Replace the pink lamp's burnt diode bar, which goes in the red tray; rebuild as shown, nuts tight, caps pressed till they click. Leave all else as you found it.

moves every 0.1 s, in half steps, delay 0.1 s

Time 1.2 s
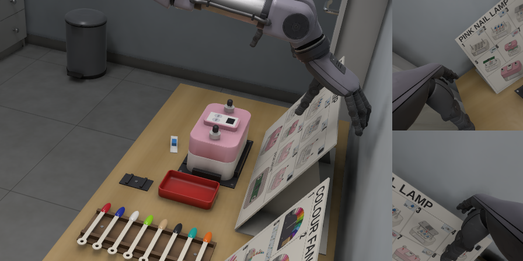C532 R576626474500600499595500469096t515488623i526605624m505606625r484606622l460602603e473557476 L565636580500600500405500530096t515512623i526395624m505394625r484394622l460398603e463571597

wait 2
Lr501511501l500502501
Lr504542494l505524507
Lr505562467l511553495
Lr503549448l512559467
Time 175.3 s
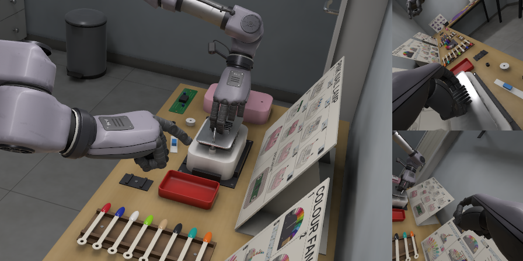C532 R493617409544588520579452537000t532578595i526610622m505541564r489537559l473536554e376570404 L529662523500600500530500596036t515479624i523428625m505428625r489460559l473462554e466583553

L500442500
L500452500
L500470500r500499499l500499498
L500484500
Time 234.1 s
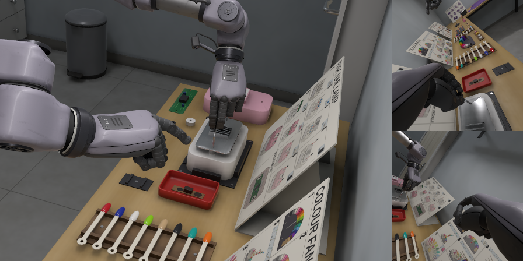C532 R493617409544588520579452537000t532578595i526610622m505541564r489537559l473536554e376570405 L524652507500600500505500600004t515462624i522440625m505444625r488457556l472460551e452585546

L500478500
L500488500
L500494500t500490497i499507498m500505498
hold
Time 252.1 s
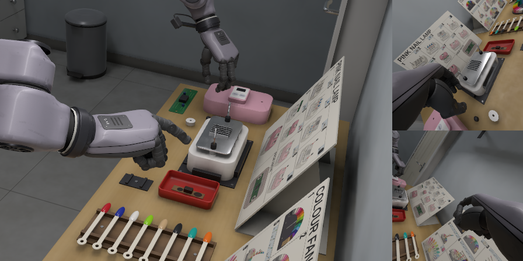C532 R493617409544588520579452537000t532578595i526610622m505541564r489537559l473536554e376569405 L523658563499600500426500567030t515476624i522431625m505430626r489460566l473463559e441561591

L451546593501462498500
L451546593500462500500
L457544587500464500500
L466548572503470500500
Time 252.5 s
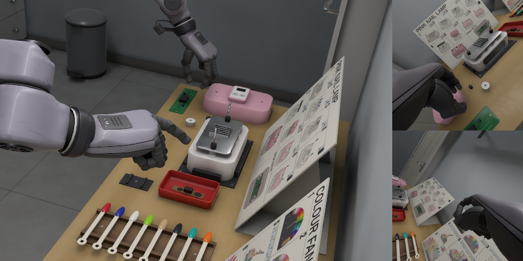C532 R493617409544588520579452537000t532578595i526610622m505541564r489537559l473536554e376570405 L511669585500600499408500540030t515476624i522431625m505430626r489460566l473463560e438558593

L474550553503478500500
L486546530500488500500
L495534514500496500500
L499522504
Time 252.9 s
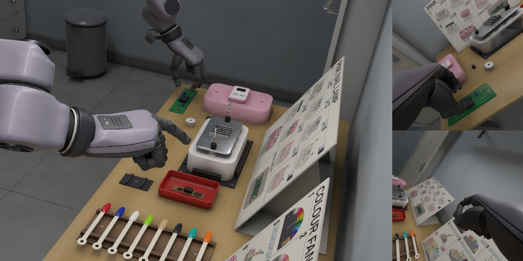C532 R493617409544588520579452537000t532578595i526610622m505541564r489537559l473536554e376570405 L508678593501600500405501530030t515476624i522431625m505430626r489460566l473463560e443562591

L498512499
L500506500
L500504500
hold
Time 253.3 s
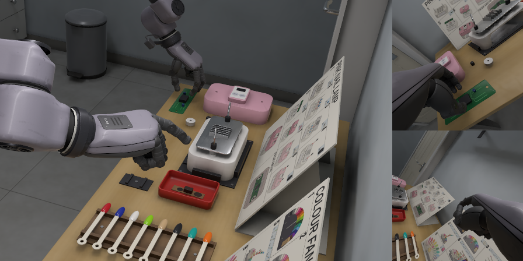C532 R493617409544588520579452537000t532578595i526610622m505541564r489537559l473536554e376570405 L508680593500600500405500530030t515476624i522431625m505430626r489460566l473463560e444563590

hold
L500500500
hold
hold
L497512500500498500500
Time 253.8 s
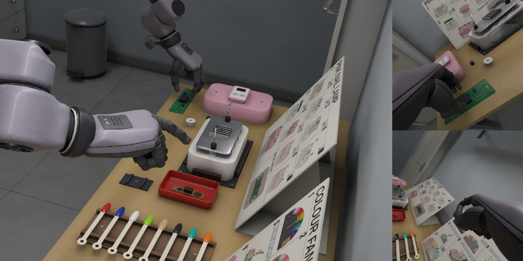C532 R493617409544588520579452537000t532578595i526610622m505541564r489537559l473536554e376570405 L508680593500600500405500530030t515476624i522431625m505430626r489460566l473463560e444563590

L496524502
L497528500
L500526500
L500516500
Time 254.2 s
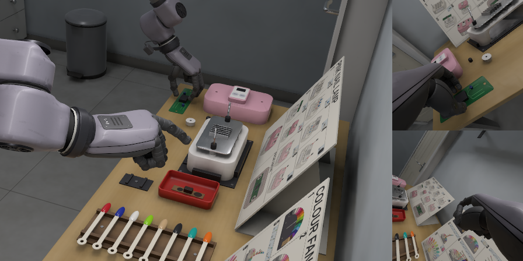C532 R493617409544588520579452537000t532578595i526610622m505541564r489537559l473536554e376570405 L507685593500600500404500529030t515476624i522431625m505430626r489460566l473463560e449566586

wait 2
Lm500501500
Lt500499500i500501500m500502500
Lt500495500i500505500m500505500
Lt500492500i499508500m500505500
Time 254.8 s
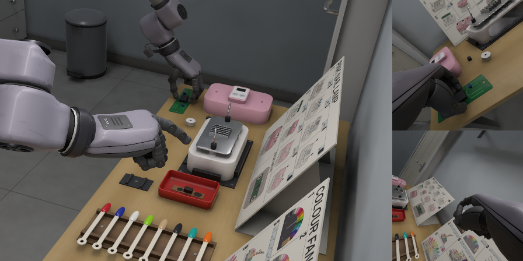C532 R493617409544588520579452537000t532578595i526610622m505541564r489537559l473536554e376570405 L507686593500600500404500529028t515475624i522431625m505432625r489460566l473463560e449567586

Lt500496500i500505500m500505500
Lt500496500i500505500m500505500
Lt500497499i500502499m500502499
Lt501488496i500506498m500505497r500499498l500500498
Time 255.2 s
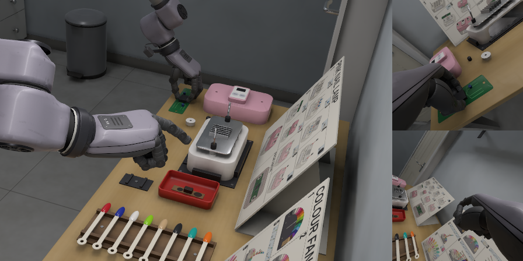C532 R493617409544588520579452537000t532578595i526610622m505541564r489537559l473536554e376570405 L507686593500600500404500529019t515471625i522437626m505437626r489460566l473463560e449567586

Lt502480493i499509497m500508496r500500497
Lt502479493i499511497m500509496r500500497l500500497
Lm500510496r500500497
Lr500500497l500500498
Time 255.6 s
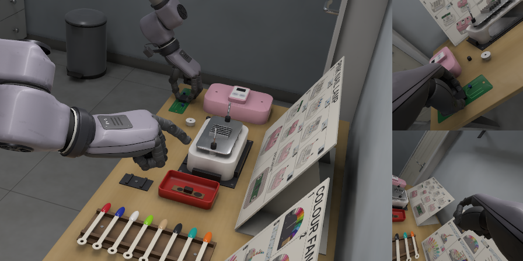C532 R493617409544588520579452537000t532578595i526610622m505541564r489537559l473536554e376570405 L507686593500600500404500529016t515469624i522437625m505437625r489460563l473463556e449567586

Lr500500497l500500498
Lr500500497l500500498
hold
L500490500r500499497l500499498
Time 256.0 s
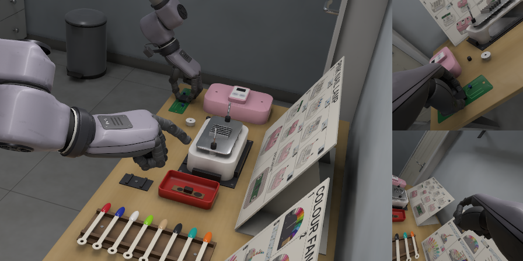C532 R493617409544588520579452537000t532578595i526610622m505541564r489537559l473536554e376570405 L507686593500600500404500529016t515469624i522437625m505437625r489460559l473463554e449567586

L500478497
L501466491502500501500
L507456480r500499499l500499498
L509452470
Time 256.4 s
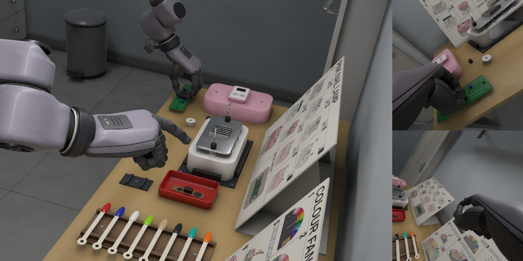C532 R493617409544588520579452537000t532578595i526610622m505541564r489537559l473536554e376570405 L507680591499600500404499530016t515469624i522437625m505437625r488459557l473462553e441563588

L515456459
L516460450
L518462444
L522460432500498497500
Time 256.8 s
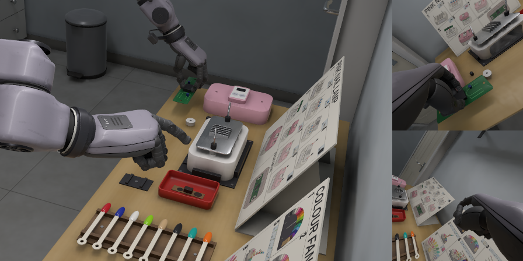C532 R493617409544588520579452537000t532578595i526610622m505541564r489537559l473536554e376570405 L511670581499600500404499530016t515469624i522437625m505437625r488458556l472461551e433563586

L526458415
L531456404
L531458404
L530460406
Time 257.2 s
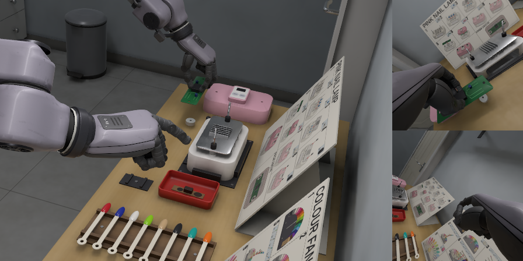C532 R493617409544588520579452537000t532578595i526610622m505541564r489537559l473536554e376570405 L517661561500600500404500529016t515469624i522437625m505437625r488458556l472461551e428567577

L531458402
L533460403
L533460403
L529464408
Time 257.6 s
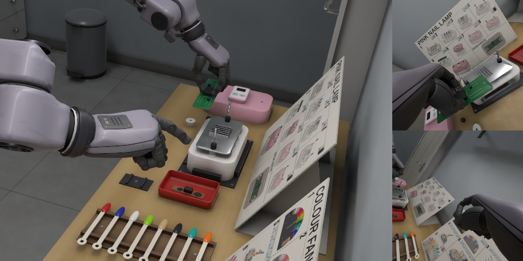C532 R493617409544588520579452537000t532578595i526610622m505541564r489537559l473536554e376570405 L524652540500600500404500529016t515469624i522437625m505437625r488458556l472461551e426575561

L528468412
L523486430
L517502448
L509516470
